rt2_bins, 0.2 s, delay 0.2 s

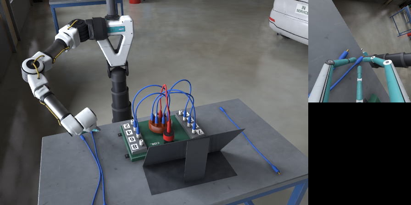R 363 -226 50, -68 -4 -73, -41 84 34, 24, tips 0 -18 200, 16 9 199, -16 9 200. Base. Camera 1531 -144 935, -82 21 -54, 25 97 -1

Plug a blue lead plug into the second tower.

0 128 128 128 128 128 128 220 128 128 128 128 128 128 128 128 128 128 128 128
